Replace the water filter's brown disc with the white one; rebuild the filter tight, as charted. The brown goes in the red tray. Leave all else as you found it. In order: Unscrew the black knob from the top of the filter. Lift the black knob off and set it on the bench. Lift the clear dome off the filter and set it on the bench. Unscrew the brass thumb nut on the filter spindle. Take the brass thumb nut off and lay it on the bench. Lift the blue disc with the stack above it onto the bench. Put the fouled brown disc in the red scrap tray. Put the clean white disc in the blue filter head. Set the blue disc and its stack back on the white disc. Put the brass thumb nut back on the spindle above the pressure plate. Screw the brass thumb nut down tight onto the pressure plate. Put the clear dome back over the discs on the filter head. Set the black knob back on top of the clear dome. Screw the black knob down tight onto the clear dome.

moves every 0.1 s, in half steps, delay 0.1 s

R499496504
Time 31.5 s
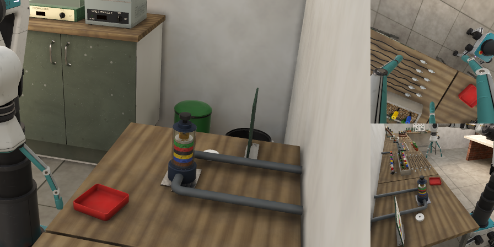C525 R419644449500600500528500596175t500404700i583548700m417548700e331568463

B502505500
B505517500
B510531500
B511537501
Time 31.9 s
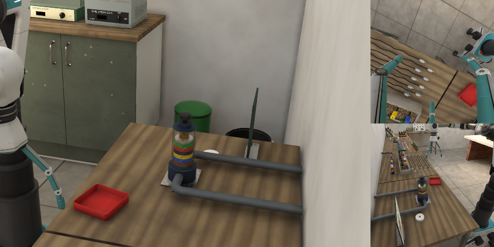C525 R422645452500600501528499596175t500404700i583548700m417548700e335568468

B510531501
R501494509 B505516500
hold
hold
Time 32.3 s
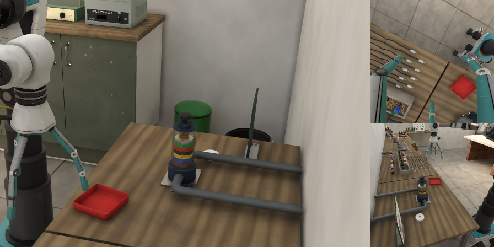C525 R429643464500600499528501596175t500404700i583548700m417548700e340568477

hold
hold
hold
hold
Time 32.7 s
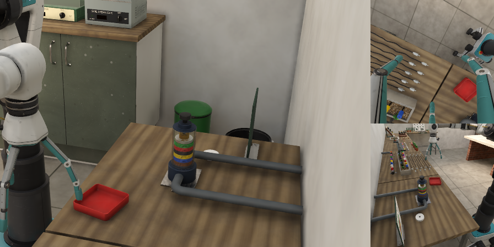C525 R427645460500600501528499596175t500404700i583548700m417548700e340568475

hold
hold
hold
hold
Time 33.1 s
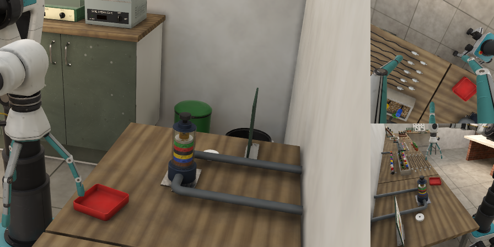C525 R428644462500600500528500596175t500404700i583548700m417548700e340568476

hold
R511484518t500505500i495497500m505497500
R525470538500502500500t500511500i491495500m509495500
R546450562500504500500t500512500i490494500m510494500
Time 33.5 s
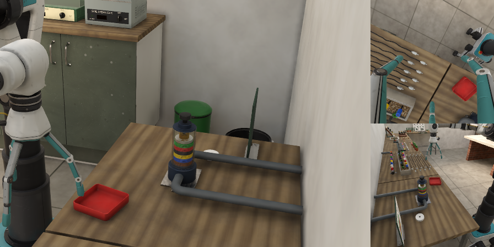C525 R429642463500600500528500596167t500409700i578545700m422545700e341570475

R558438579500506500500t500511500i491495500m509495500
R567428588t500511500i490495500m510495500
R569426594498506499500t500511500i490495500m509495500e606568498
R573424595498506499500t500511500i491495500m509495500e610534500
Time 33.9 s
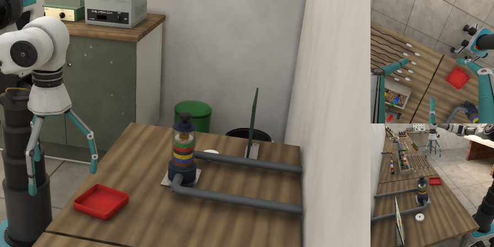C525 R441631478500600500531500595135t500426700i564537700m436537700e355586474

R573424597t500511500i491494500m509494500e608502501
R572426599500506500500t500511500i491494500m509494500e607476503
R573432601500506500500t500511500i491494500m510494500e600462505
R575444602500508500500t500511500i490494500m510495500e598456510
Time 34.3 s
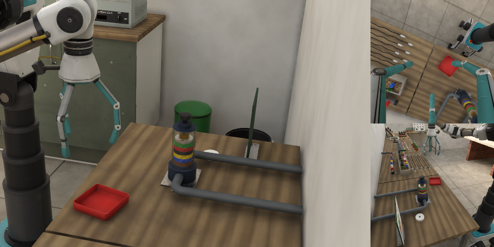C525 R453619494500600499535501594108t500441700i553530700m447530700e373584475

R578454605500508500500t500511500i490495500m510495500e599458515
R581468608500510500500t500511500i490494500m510494500e598460521
R583480611501510498500t500505500i494497500m506496500e592452523
R583488611501510498500t500519497i477487496m523486496e590446529
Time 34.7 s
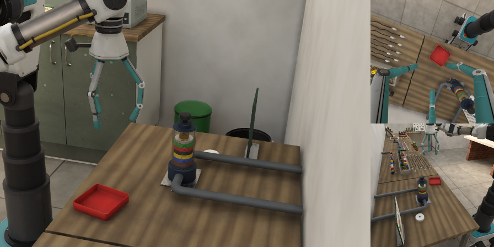C525 R467615511500600499540501592084t500452700i542524700m458524700e391577478

R583492611501510498500t500502500i497499500m502499500e588440534
R583494611500510500500t500511499i486492498m514492498e584436537
R583496611503510499500t500492502i510505502m490506502e586438544
R583498611501510498500
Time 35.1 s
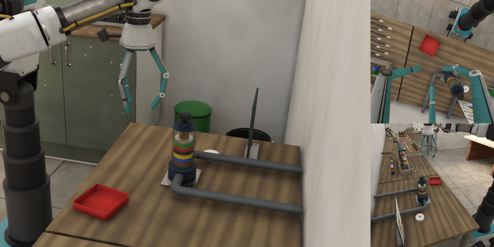C525 R481614529499600500545501589066t500459700i534519699m466519699e407567485

R583496611501512498500t500492500e587458561
R580498612501512498500e589468567
R579498608501510498500i501501500
R569498595501508498500
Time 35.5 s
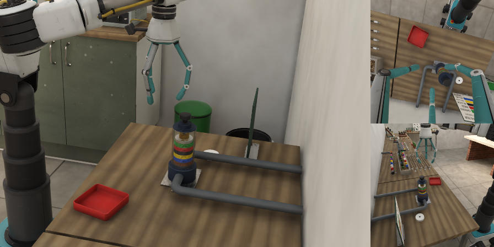C525 R495614547500600500550500586079t500453699i540523700m460523700e422560496

R556498576500506500500
R534498550
hold
R501498509501502498500
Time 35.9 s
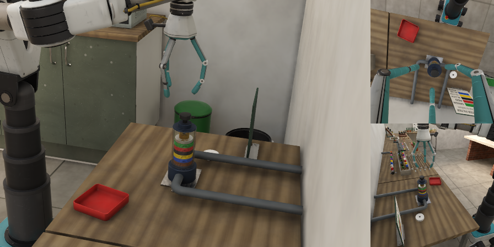C525 R501614555499600500552501585080t500453699i540523700m460523700e430559504

R497498501
hold
hold
hold
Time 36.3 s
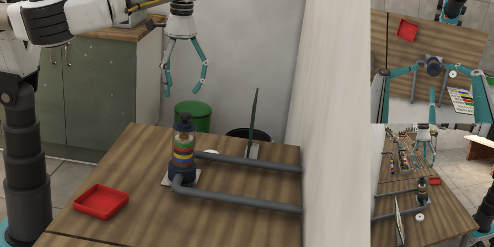C525 R501614555500600500553500585080t500453699i540523700m460523700e430559504

hold
R498496506
R497494508
hold
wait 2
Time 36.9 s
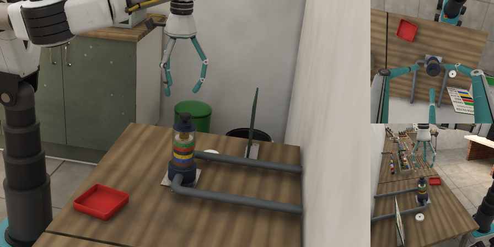C525 R501614555500600500553500585080t500453699i540523700m460523700e430559504

R509518505500504500500t500501501i499499500m501499500
R518538508500508500500t500507501i494497500m506497500
R528560510500514500500t500512501i489494500m511494500
R532568511500516500500t500512500i489494500m511494500
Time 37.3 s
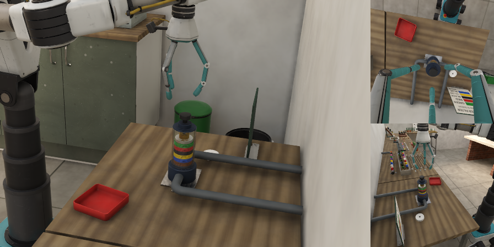C525 R504620556500600500557500582062t500462700i533519700m467519700e432562505

R526572511498514499500t500502499i498499499m502499499
R518572508t500513497i485491496m515491496
R509560505t500503500i498498500m503498500
R503544503501502498500t500509498i489493498m511493498
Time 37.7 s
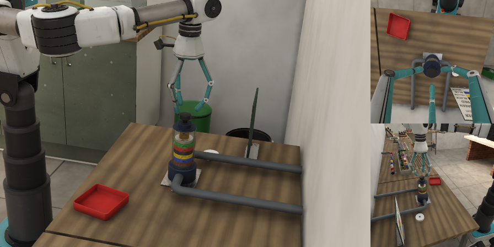C525 R507631557499600499561501579039t500473698i522513698m478513698e434567507

R499524504t500498501i504502502m496502502
hold
hold
hold
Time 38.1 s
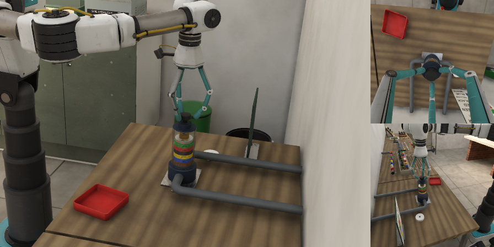C525 R507634557500600500561500579046t500471699i526514700m474515700e434569507

hold
R499500502t500504500i495498500m505498500
R499504502500498500500
R499504502500496500500t500504500m505498500
R499502502500494500500t500504500i496497500m504497500
R497498501500490500500t500504500i496497500m504497500
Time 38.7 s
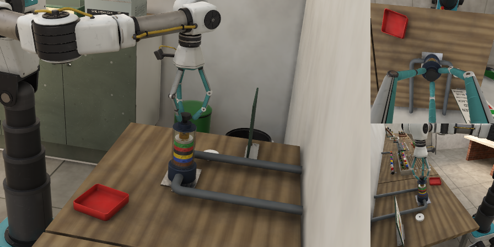C525 R507635557500600500560500580035t500475699i521512699m480512700e434569507

R497498503500480500500t500504500i496497500m504497500
R499498504500442500500t500499500i496498500m501500500
R499498504500400500500t500503499i496498498m505497498
R499498504498368499500t500510497i489493496m514494495
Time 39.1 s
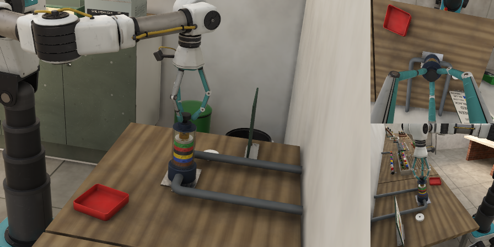C525 R507635557500600500536500593031t500476700i517511700m481510700e434569507

R499498502498356499500t500516495i484488493m519490493
R499496502500352500500t500513496i488489495m514493495
R499496502500350500500t500512497m513492496
R499496502500350500500
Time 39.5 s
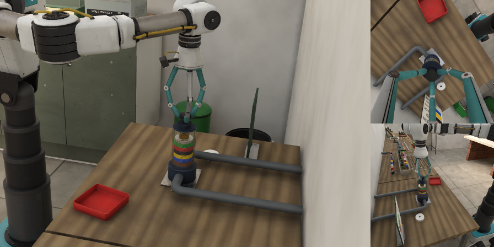C525 R507635557500600500456500590028t500478699i517511699m484510699e434570507

R499496502501350498500t500513497i485487494m514490495
R499496504501350498500t500515496i483486493m516489494
R501496504501350498500t500516495i481484492m518487493
R501496504498350499500
